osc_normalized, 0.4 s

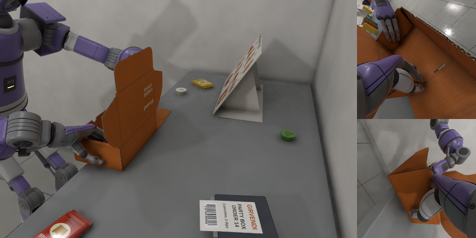R 616 -137 881, 61 23 -75, -21 97 13, 25, tips 16 29 123, 21 71 125, 4 67 125, -12 66 122. L 601 97 868, 19 25 -95, -13 97 23, 0, tips 20 -38 126, 26 -51 121, 1 -45 78, -13 -121 117. Base. Camera 1082 -598 1336, -39 79 -47, 90 44 0

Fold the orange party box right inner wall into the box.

[-0.002, 0.008, -0.007, 0.002, 0.005, -0.007, 0.35, -0.002, -0.050, 0.008, 0.006, 0.024, 0.001, 0.005, 0.018, 0.004, 0.000, 0.000, 0.000, 0.000, 0.000, 0.000, 0.000, 0.000, 0.000, 1.00, 0.000, 0.000, 0.000, 0.000, 0.000, 0.000, 0.000, 0.000, 0.000, 0.000, 0.000, 0.000, 0.000, 0.000, 0.000]
